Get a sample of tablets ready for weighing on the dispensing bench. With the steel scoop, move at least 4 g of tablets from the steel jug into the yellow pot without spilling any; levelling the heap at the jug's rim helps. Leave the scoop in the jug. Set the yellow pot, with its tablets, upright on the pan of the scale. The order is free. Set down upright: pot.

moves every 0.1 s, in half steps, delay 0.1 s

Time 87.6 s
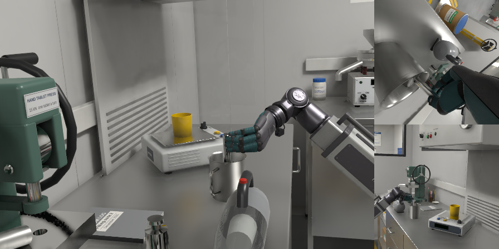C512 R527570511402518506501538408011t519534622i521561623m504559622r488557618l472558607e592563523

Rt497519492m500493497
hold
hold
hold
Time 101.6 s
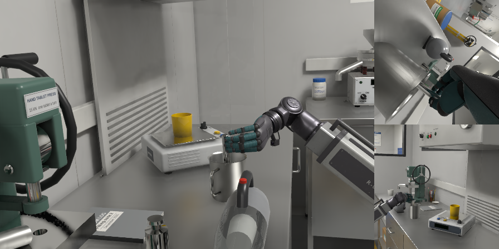C512 R527571512401515494508517402012t515533622i521559622m503560623r487559620l472558608e590570531

hold
hold
hold
hold
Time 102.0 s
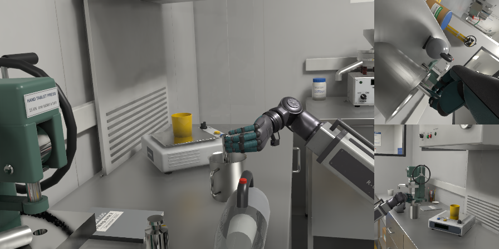C512 R527571512401515494508517402012t515533622i521559622m503560623r487559620l472558608e590570531

hold
hold
hold
hold
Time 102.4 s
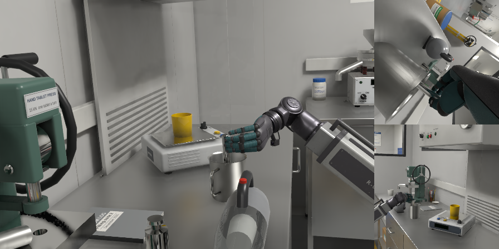C512 R527571512401515494508517402012t515533622i521559622m503560623r487559620l472558608e590570531

hold
hold
hold
hold
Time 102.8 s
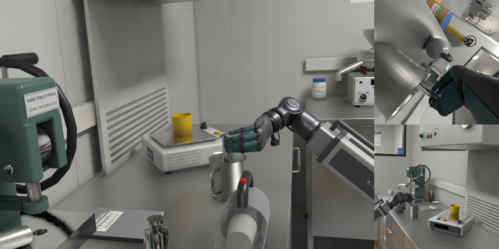C512 R527571512401515494508517402012t515533622i521559622m503560623r487559620l472558608e590570531

hold
hold
hold
hold
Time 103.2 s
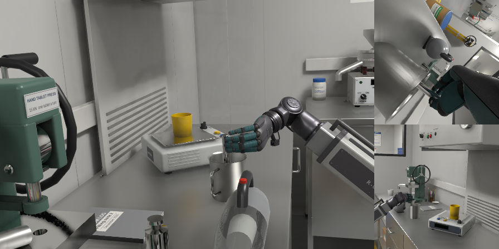C512 R527571512401515494508517402012t515533622i521559622m503560623r487559620l472558608e590570531

hold
hold
hold
Rt502521491m501495498r501495498
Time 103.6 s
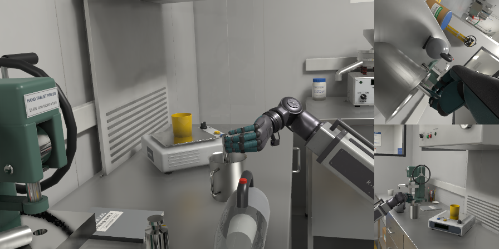C512 R527571512401515494508517402012t515533622i521559622m503560623r487559620l472558608e590570531

hold
hold
hold
Rt502523491i500491498r500496499
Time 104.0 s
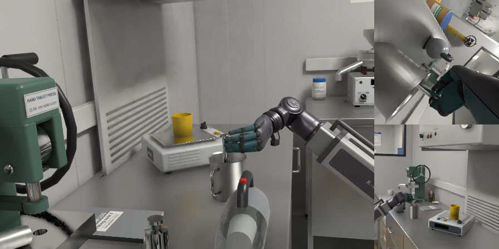C512 R527571512401515494508517402012t515533622i521559622m504560623r488559619l472558608e590570531

hold
hold
hold
Rt501516494i499494498m500496498r500496499
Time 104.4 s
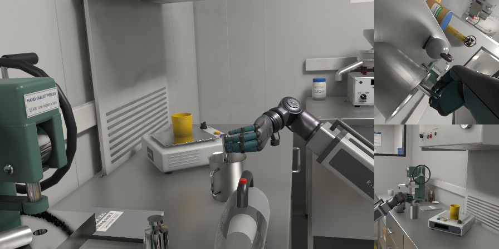C512 R527571512401515494509517402012t515533622i521559622m504560623r487559620l472558608e590570531

Rt500505499i500498500m500499500r500499500
Rt500499500i500501500m500501500r500501500
Rl500501500
Rt500500499i500501500r500501500l500502500
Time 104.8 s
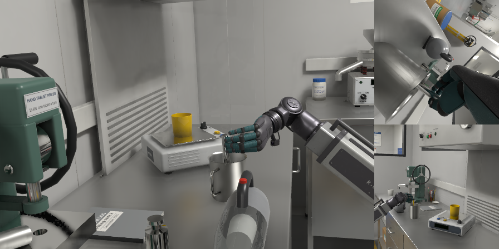C512 R527571512401515494509517402015t515531623i521560622m504561623r487560620l472558608e590570531

Rt500500499i500501500m500501500r500501500l500502500
Rt500497500i500503501m500504500r500504500l500504500
Rt500495500i500506501m500505500r500507500l500508500
Rt500498500i500505500l500508500
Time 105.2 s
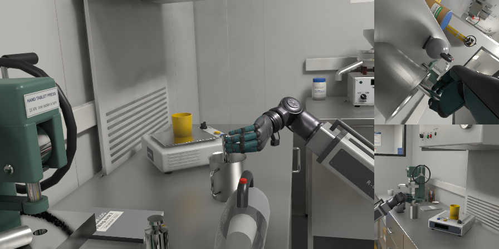C512 R527571512401515494509517402019t515529622i521563623m504564623r487563620l472561608e590570531

Rr500503499
hold
R495500498t500501500l501501500
hold
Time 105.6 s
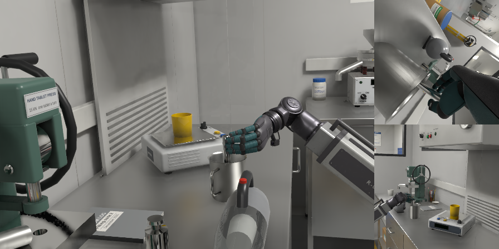C512 R527571512401515494509517402024t515528622i521567623m504567623r487567619l472568608e590570531

R495502498
hold
hold
hold
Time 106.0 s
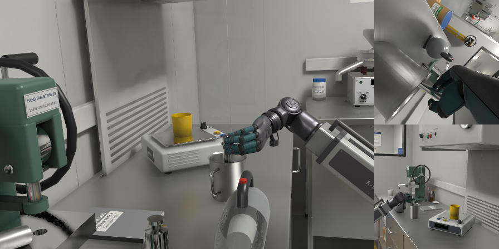C512 R526571512401515494508517402024t515528622i521567623m504567623r487567619l473569608e589570531

hold
hold
hold
hold
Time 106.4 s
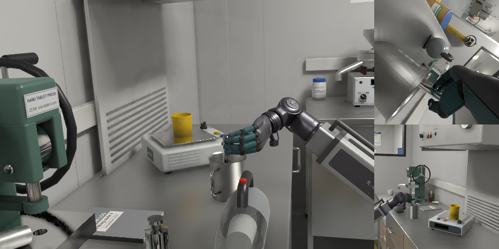C512 R526571512401515494509517402024t515528622i521567623m504567623r487567619l473569608e589570531

hold
hold
hold
hold
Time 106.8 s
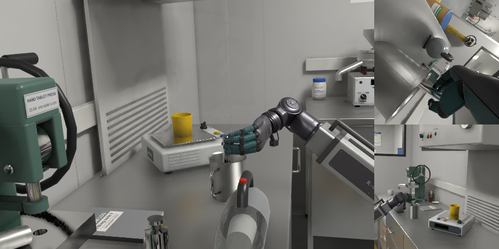C512 R526571512401515494509517402024t515528622i521567623m504567623r487567619l473569608e589570531

hold
hold
hold
hold
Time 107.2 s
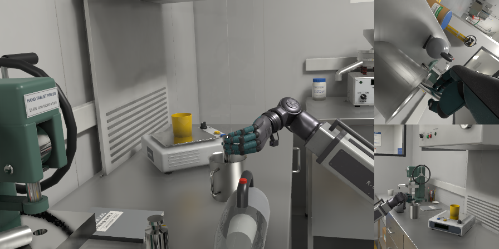C512 R526571512401515494509517402024t515528622i521567623m504567623r487567619l473569608e589570531

hold
R501500498
R503500497t500502500m500498500r500499500l500498500
R503500497t500505500i500497500m500494500r500496500l500495500
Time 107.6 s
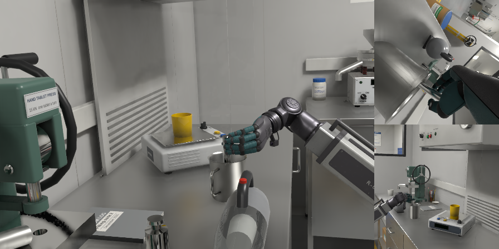C512 R526571512401515494509517402024t515528622i521567623m504567623r487567619l473569608e590570531

Rt500505500i500493500l500495500
Rt500505500i500492499m500494500r500496500l500496500
Rt500499500i500496500m500499500r500496500l500496500
Rt500502499i500502500m500498499r500495500l500496500
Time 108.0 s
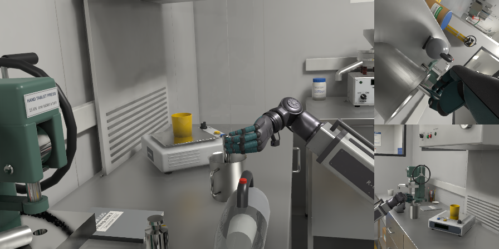C512 R527571512401515494509517402015t515531623i521561622m504561624r487562619l473563608e590570530

Rt501511496i499498500m500496498r500495500l500496500
Rt502520492i499493498m500494497
Rt503524490i499489497m501493497r501497499
Ri500491497r501495498
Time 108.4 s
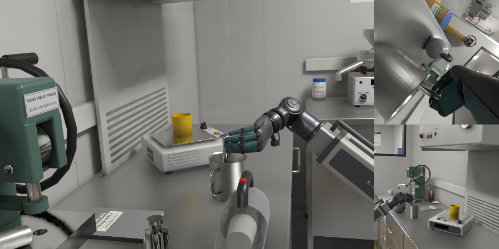C512 R527571512401515494508517402013t515533622i521561622m504561623r487560620l472559608e590570531

hold
Rm500493497
Rt502521491
hold
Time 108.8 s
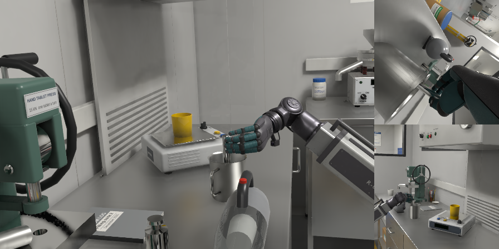C512 R527571512401515494509517402012t515534621i521560622m504561623r487560620l472558608e590570531

hold
hold
hold
hold
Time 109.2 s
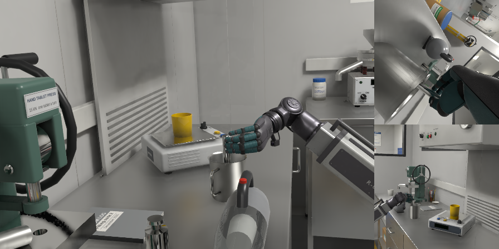C512 R527571512401515494509517402012t515534621i521560622m504561623r487560620l472558608e590570530

hold
hold
hold
hold
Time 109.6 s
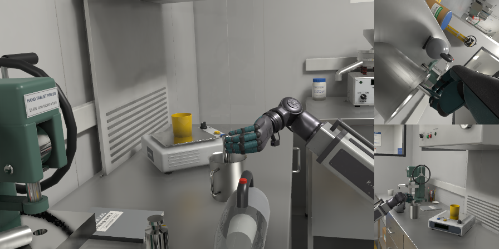C512 R527571512401515494509517402012t515534621i521560622m504561623r487560620l472558608e590570530

hold
hold
hold
hold
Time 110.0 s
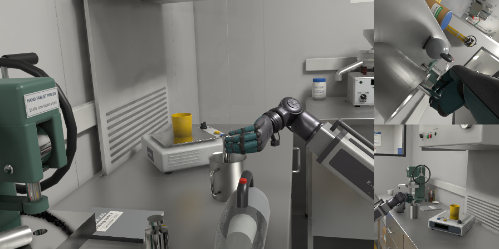C512 R527571512401515494509517402012t515534621i521560622m504561623r487560620l472558608e590570530

hold
hold
hold
hold
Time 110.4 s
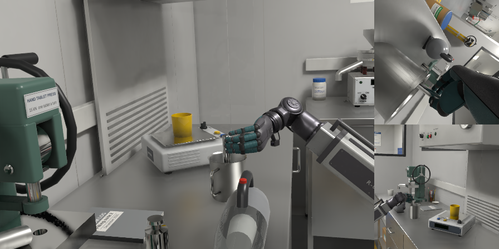C512 R527571512401515494509517402012t515534621i521560622m504561623r487560620l472558608e590570530

hold
hold
hold
hold
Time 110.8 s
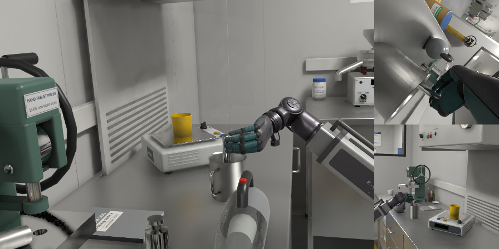C512 R527571512401515494509517402012t515534621i521560622m504561623r487560620l472558608e590570530

hold
hold
hold
Rt502521492m500493498r501494498
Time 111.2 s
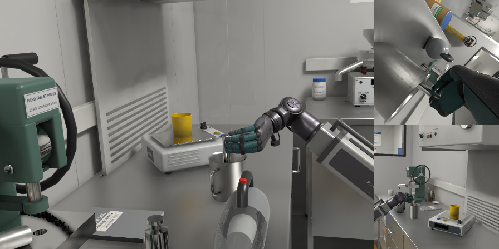C512 R527571512401515494509517402012t515534621i521560622m504561623r487560620l472558608e590570530

hold
hold
hold
hold
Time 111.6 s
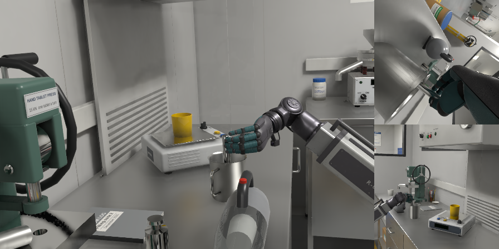C512 R527571512401515494509517402012t515533622i521560622m504561623r488560620l472558608e590570530

hold
hold
hold
hold
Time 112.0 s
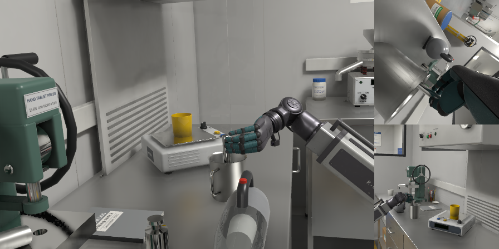C512 R527571512401515494509517402012t515533622i521560622m504561624r488560620l472558608e590570530

hold
hold
hold
hold
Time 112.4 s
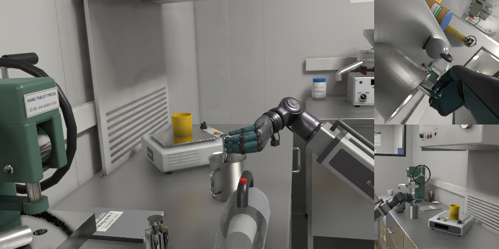C512 R527571512401515494509517402012t515533622i521560622m504561624r488560620l472558608e590570530

hold
hold
hold
hold
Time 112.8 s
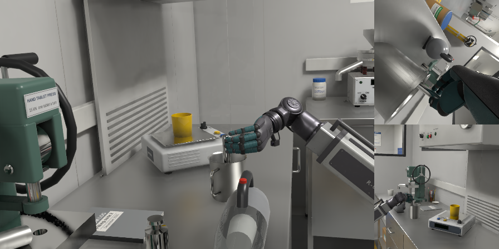C512 R527571512401515494509517402012t515533622i521560622m504561624r488560620l472558608e590570530

hold
hold
hold
hold
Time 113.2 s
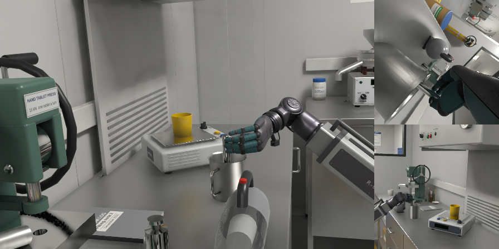C512 R527571512401515494509517402012t515533622i521560622m504561624r488560620l472558608e590570530

hold
hold
hold
hold
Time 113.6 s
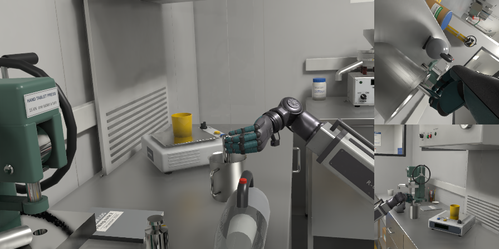C512 R527571512401515494509517402012t515533622i521560622m504561624r488560620l472558608e590570530

Ri499492498m501493497r500493497
hold
hold
hold
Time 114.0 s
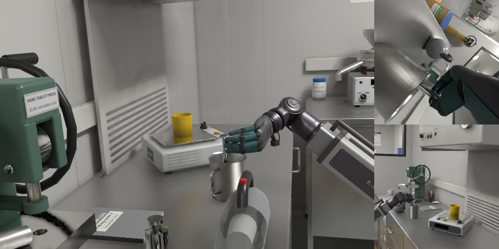C512 R527571512401515494509517402012t515533622i520560622m504560623r487559619l472558608e590570530

hold
hold
hold
hold
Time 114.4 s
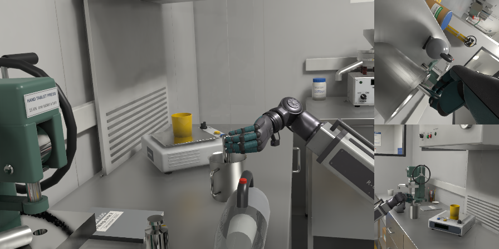C512 R527571512401515494509518402012t515533622i520560622m504560623r487559619l472558608e590570530

hold
hold
hold
hold
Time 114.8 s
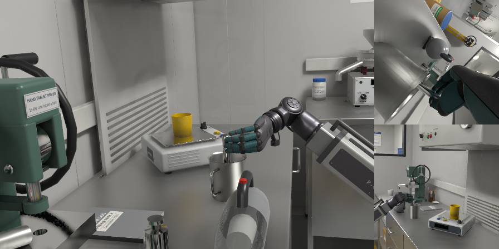C512 R527571512401515494509518402012t515533622i520560622m504560623r487559619l472558608e590570530

R501498498499494502500
R503496497498486504500
R505496498497486503500
R503496497497492503500
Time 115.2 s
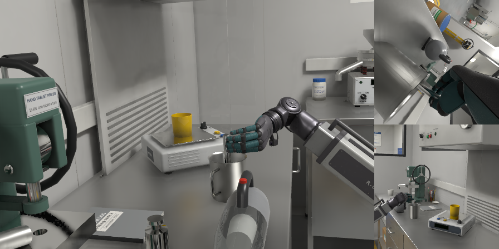C512 R527571511402513488514517403012t515533622i520560622m504560623r487559619l472558608e589570532

R502500496498498504500
R502504496500502504500
R500506496500506504500
R500506496498508504500
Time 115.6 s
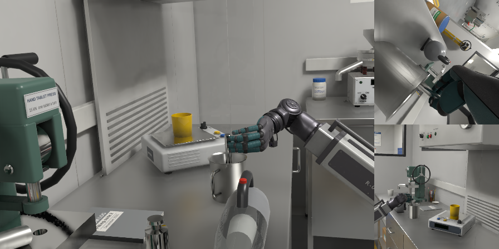C512 R528571511401510487515517403012t516534622i520560622m504560623r487559619l472558608e590571533

R498502495497508501500t501520492i500492498r501495498
R498498495497510501500
R496496494499508502500
R497496497499506502500
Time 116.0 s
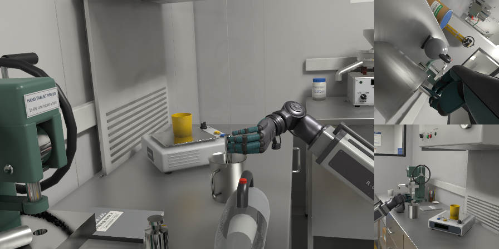C512 R528571511401509493509516402012t515533622i521560622m504560623r487559619l472558608e592573530

R499498497499500502500
R501502498500494500500
R501506498498490499500
R501506498498490499500
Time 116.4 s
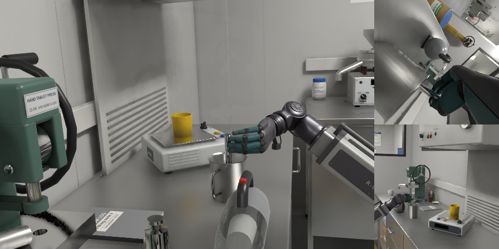C512 R528571510401508493508516402012t515533622i521560622m504560623r487559619l472558608e592573529

R501502498497492501500
R500502500496496500500
R499500502494498499500
R499498502494498499500
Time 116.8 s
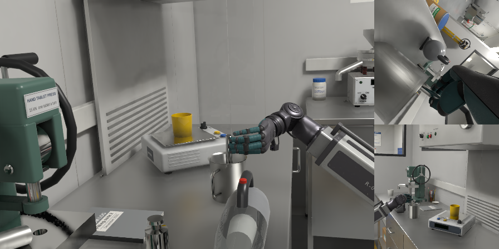C512 R529571510401508487514514402012t515533622i521560622m504560623r487559619l472558608e591574532

R498498504494498499500
R498496504492500499500
R498496505492500499500
R498496505494500499500
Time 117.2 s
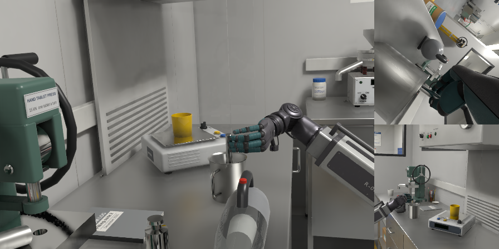C512 R529571511401508486514509401012t515533622i521560622m504560623r487560619l472558608e591574533

R498498504
hold
R498500499
hold
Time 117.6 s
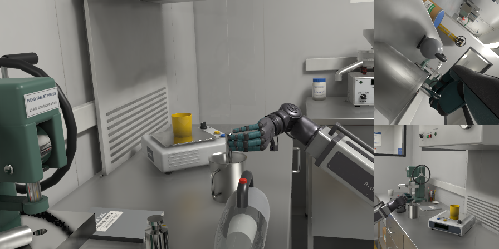C512 R529570512401508486515507401012t515533622i521560622m504560623r487559619l472558608e591575534

hold
hold
hold
hold
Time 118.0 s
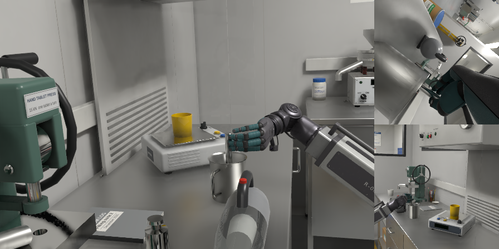C512 R529570512401508486514507401012t515533622i521560622m504560623r487559619l472558608e591575534

hold
hold
hold
R498500504496500500500
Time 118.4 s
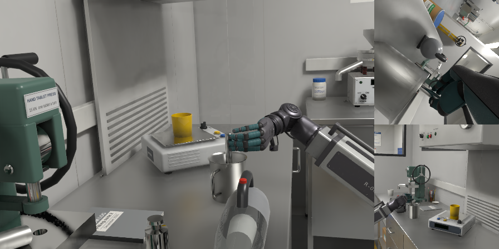C512 R529570512401508486514507401012t515533622i521560622m504560623r487559619l472558608e591575534

R500500511491500500500
R500500515488500501500
R498498514487500501500
R497498516487500501500
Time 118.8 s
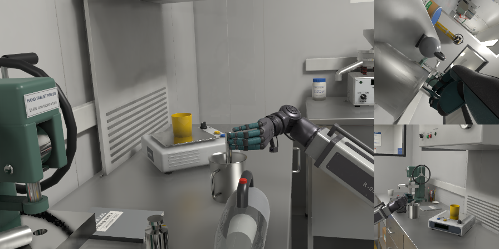C512 R529570515401506486514501401012t515533622i521560622m504560623r487559619l472558608e591576536

R496498518485500500500
R496500520485500500500
R496500520483502499500
R497500523483502499500
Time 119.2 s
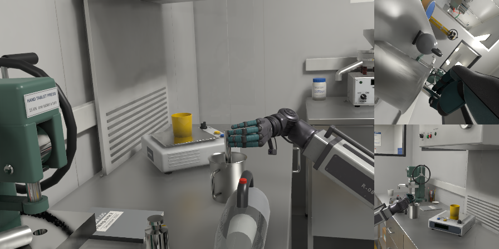C512 R528570519401505485515490402012t515533622i521560622m504560623r487559619l472558608e590579540

R496502524481502498500
R496504524481502498500
R497504523481502498500
R498498525481502498500
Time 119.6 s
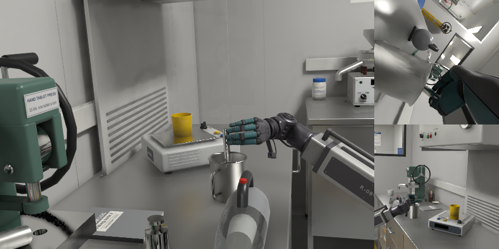C512 R528570524401504486513478403012t515533622i521560622m504560623r487559619l472558608e590582544

R498492525483502499500
R497478521487502501500
R497468512
R498476505
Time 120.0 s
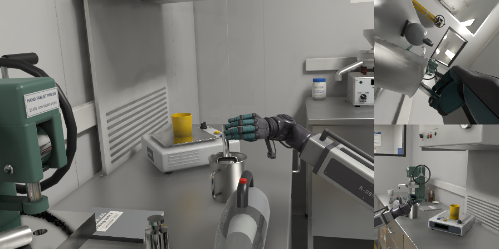C512 R528567530401503486512466407012t516534622i521560622m504560623r487558618l472558608e590584548

hold
R499498497
hold
hold
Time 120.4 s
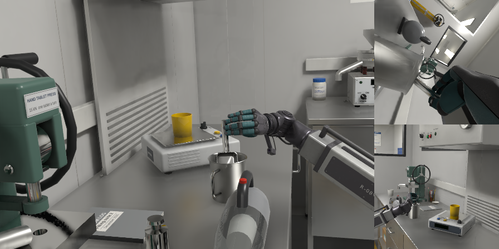C512 R528565530401503487512466407012t516534622i521561622m504560623r487558618l472558608e590581549

R498500499
hold
R497500501
hold
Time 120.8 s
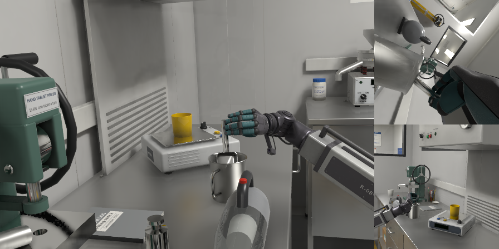C512 R528565530401503487512466407012t516534622i521561622m504560623r487558618l472558608e590581549

hold
hold
hold
R499492497
